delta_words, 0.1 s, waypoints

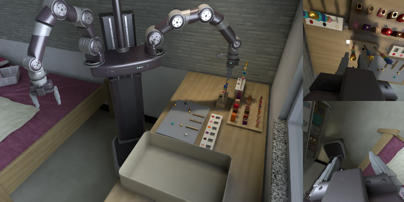R -555 650 901, 0 100 0, -97 0 -26, 94. L 491 758 1307, 0 100 0, -42 0 -91, 30. Base. Camera 951, -3 59 81, 100 4 0

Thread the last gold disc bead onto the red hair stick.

R right 0 L right 0 tipaway 0 B500500500
